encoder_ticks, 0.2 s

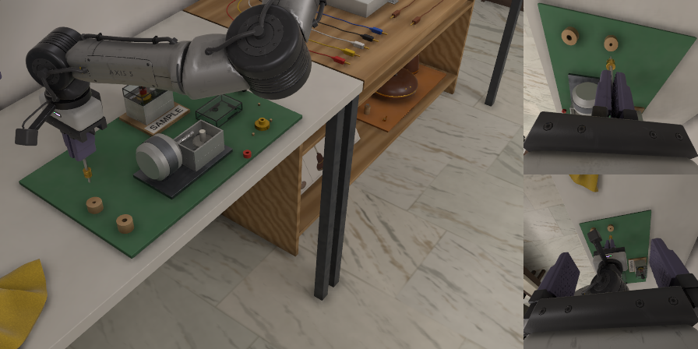R joints 85 9 -87 68 -96 91 -121, 609 1 370, 0 0 -100, 0 -100 0, 94. L joints 57 18 -85 88 59 -83 71, 480 26 149, 0 0 -100, 0 -100 0, 5. Torso joints 515. Camera 950 783 833, -58 -46 -67, -61 79 -1
3016,2149,1063,2820,961,3079,669,94,2695,2254,1080,3053,2715,1099,2852,5,515

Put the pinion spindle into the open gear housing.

3016,2149,1063,2821,961,3079,669,94,2708,2287,1089,3155,2730,1050,2906,0,514
